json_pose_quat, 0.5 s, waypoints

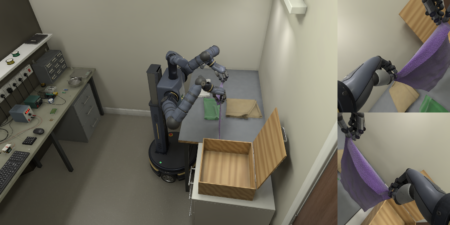R 458 -274 424, 21 2 -98, 89 42 19, 1, tips 16 34 124, 21 49 125, 2 50 125, -12 47 122, -28 49 109. L 437 -37 421, 21 1 -98, -94 26 -20, 0, tips 16 -51 123, 22 -66 125, 3 -65 124, -13 -61 122, -27 -63 109. Base. Camera 547 -1622 1517, -24 70 -67, 96 27 -7
{"right": {"position": [0.458, -0.274, 0.424], "rotation": [0.082, 0.534, 0.839, 0.063], "gripper": 0.001, "thumb": [0.016, 0.034, 0.124], "index": [0.021, 0.049, 0.125], "middle": [0.002, 0.050, 0.125], "ring": [-0.012, 0.047, 0.122], "little": [-0.028, 0.049, 0.109]}, "left": {"position": [0.437, -0.037, 0.421], "rotation": [0.089, -0.606, 0.789, -0.059], "gripper": 0.000, "thumb": [0.016, -0.051, 0.123], "index": [0.022, -0.066, 0.125], "middle": [0.003, -0.065, 0.124], "ring": [-0.013, -0.061, 0.122], "little": [-0.027, -0.063, 0.109]}, "base": [0.000, 0.000, 0.000]}

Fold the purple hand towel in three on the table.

{"right": {"position": [0.485, -0.266, 0.382], "gripper": 0.000, "thumb": [0.020, 0.072, 0.105], "index": [0.018, 0.026, 0.113], "middle": [0.005, 0.039, 0.120]}, "left": {"position": [0.464, -0.028, 0.374], "rotation": [0.088, -0.606, 0.789, -0.058], "thumb": [0.020, -0.083, 0.103], "index": [0.020, -0.044, 0.117], "middle": [0.005, -0.059, 0.121], "little": [-0.028, -0.063, 0.109]}}
